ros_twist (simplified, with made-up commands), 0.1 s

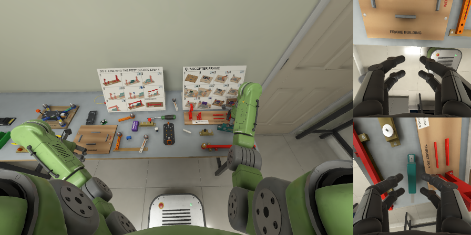R 532 -347 93, 0 -1 -100, 97 -25 0, 36, tips 18 -26 147, 18 26 147, -18 26 147, -18 -26 147. L 340 491 100, 0 0 -100, 0 -100 0, 30, tips 18 23 147, 18 -23 147, -18 -23 147, -18 23 147. Base. Head -2 54. Camera 107 -1 739, 59 -2 -81, -3 -100 0

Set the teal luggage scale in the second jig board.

right_twist: {linear: {x: 0.000, y: 0.000, z: 0.000}, angular: {x: 0.00, y: 0.00, z: 0.00}}
right_gripper: {position: 0.036}
right_thumb: {thumb_x: 0.000, thumb_y: 0.000, thumb_z: 0.000}
right_index: {index_x: 0.000, index_y: 0.000, index_z: 0.000}
right_middle: {middle_x: 0.000, middle_y: 0.000, middle_z: 0.000}
right_ring: {ring_x: 0.000, ring_y: 0.000, ring_z: 0.000}
left_twist: {linear: {x: 0.000, y: 0.000, z: 0.000}, angular: {x: 0.00, y: 0.00, z: 0.00}}
left_gripper: {position: 0.030}
left_thumb: {thumb_x: 0.000, thumb_y: 0.000, thumb_z: 0.000}
left_index: {index_x: 0.000, index_y: 0.000, index_z: 0.000}
left_middle: {middle_x: 0.000, middle_y: 0.000, middle_z: 0.000}
left_ring: {ring_x: 0.000, ring_y: 0.000, ring_z: 0.000}
cmd_vel: {linear: {x: 0.000, y: 0.000}, angular: {z: 0.00}}
head: {pan: 0.00, tilt: 0.00}
